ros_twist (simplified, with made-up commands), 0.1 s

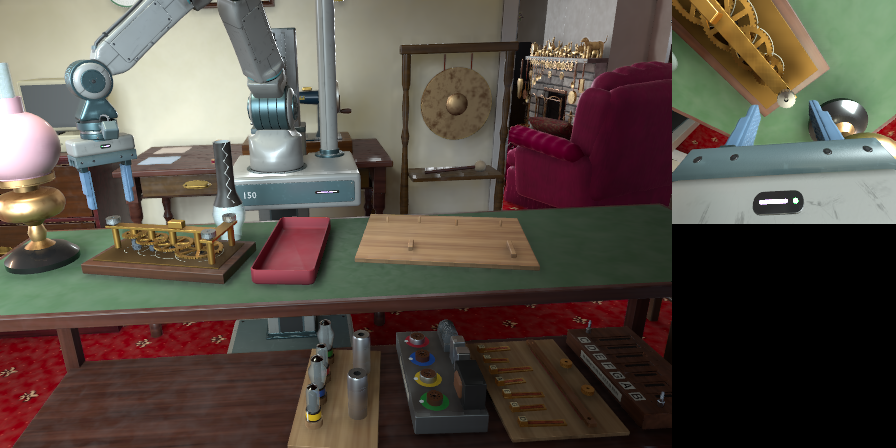R 458 -299 128, 0 0 -100, 64 -77 0, 60. Base. Camera 1424 98 398, -94 4 -33, 5 100 -3

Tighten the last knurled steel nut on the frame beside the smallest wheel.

twist: {linear: {x: -0.106, y: 0.078, z: 0.146}, angular: {x: 0.00, y: 0.00, z: 0.00}}
gripper: {position: 0.064}
cmd_vel: {linear: {x: 0.000, y: 0.000}, angular: {z: 0.00}}
